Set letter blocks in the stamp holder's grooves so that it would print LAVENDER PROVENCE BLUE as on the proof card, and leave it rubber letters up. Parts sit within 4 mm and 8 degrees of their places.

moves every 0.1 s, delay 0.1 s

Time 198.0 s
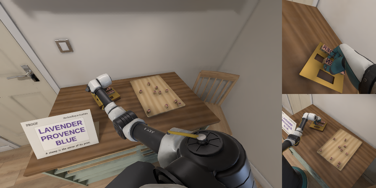C545 R425644391502600500436501577015t516526624i516566626m506545563r490543556l478542551e483604306 E460542

Ri500502500
R500497499l500500501
R500492499r500500501l501500501
R500485499i500502500
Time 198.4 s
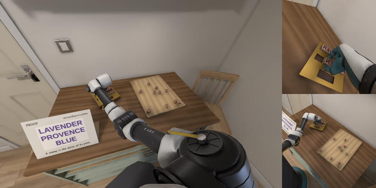C545 R425644391502600500436501577016t516525624i516567625m506544566r490542558l478541552e483604306 E460542

R502477499m500500502r500500502l501499502
R506473499t499499500i499501500m500499505l500499504
R517475500499499501500m500500506r500500502l500499504
R528481501498498502500m500500502r500500502l500499504
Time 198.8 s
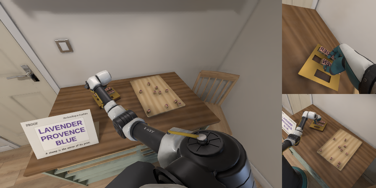C545 R426637391502600501436500577017t516524624i516569625m506544568r490542560l478540555e483603306 E460542

R542488503497498503500m500500502l501499503
R551492504497497504500m500500502r500500502
R559495505496496504500r500500502
R561496505496496504500m500500502r500500502
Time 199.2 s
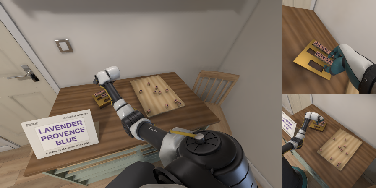C545 R443632392497600497434500575018t515524624i515570625m506543572r490542562l479539559e498610311 E460542

R562497506496496504500m500500502
R563498506496496504500r500499501
R563498506495496504500r500499501
R563498505495496504500r500499501
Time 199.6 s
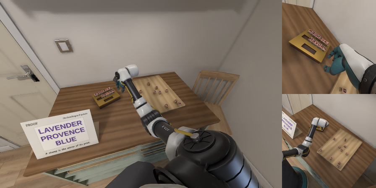C545 R463632395493599493430500572018t515524624i515570625m506543574r490542564l479539559e516613315 E460542

R563499505495497505500r500499501
R562500506496497505500r500499501
R562501506496497504500
R562502506496496504500
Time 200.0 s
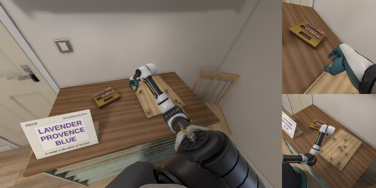C545 R487632397488598486427500568018t515524624i515570625m506543574r490540565l479539559e543609319 E460542

R562503505495496504500
R562504506495496504500
R560504506495496504500
R558504505496497504500
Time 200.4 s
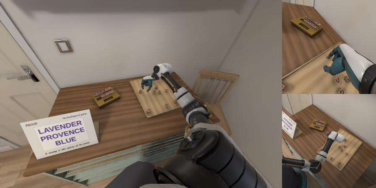C545 R510634399484597480423501564018t515524624i515570625m506543574r490540566l479539559e563597320 E460542

R553504504496497503500
R544503503497498503500
R531502502498498502500
R520501500499499501500
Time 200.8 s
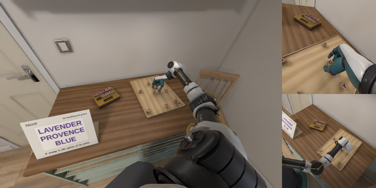C545 R532636402479594474421500561018t515524624i515570625m506543574r490540566l479539559e568589322 E460542

R510500499499499500500
hold
R500498498
hold
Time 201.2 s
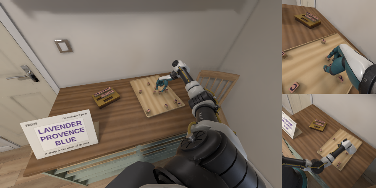C545 R536637402479594473420500560018t515524624i515570625m506543574r490540566l479539559e567588323 E460542

hold
hold
hold
R499497497
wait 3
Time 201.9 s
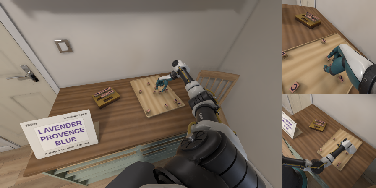C545 R536636402479594473420500560018t515524624i515570625m506543574r490540566l479539559e567588322 E460542

B500501499
B503508490
B508522474
B513537456
B517548444
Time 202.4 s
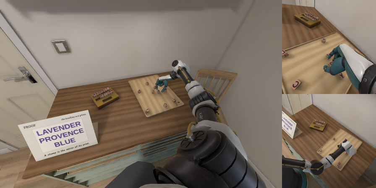C545 R535637401479594472420500560018t515524624i515570625m506543574r490540566l479539559e565588321 E460542

B520553437
B521553437
B519548442
B514537455
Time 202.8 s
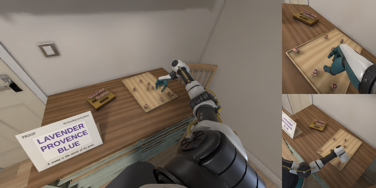C545 R536635402480594473420500560018t515524624i515570625m506543574r490540566l479539559e568588323 E460542

B508522473
hold
hold
R502499499
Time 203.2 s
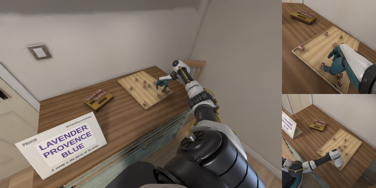C545 R537636403479594473420500560018t515524624i515570625m506543574r490540566l479539559e569588324 E460542

hold
hold
hold
hold
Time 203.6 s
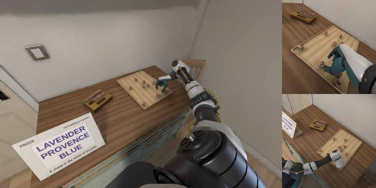C545 R535636402479594473420500560018t515524624i515570625m506543574r490540566l479539559e567588322 E460542

hold
hold
hold
hold
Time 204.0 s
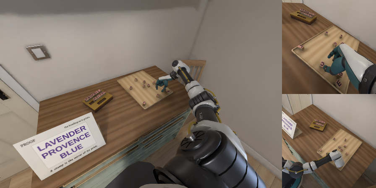C545 R536636402479594473420500560018t515524624i515570625m506543574r490540566l479539559e567588322 E460542

R498511495500499500500
R497523492500498500500
R496526491500498500500
R496518493
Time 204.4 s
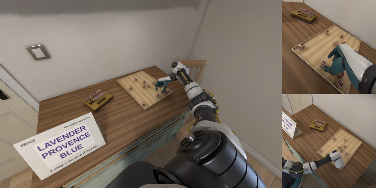C545 R535641401480594472419500559018t515524624i515570625m506543574r490540566l479539559e566590322 E460542

R497512495
R497509495t500505500i500495500
R497506495
R498503496t500505500i500495500
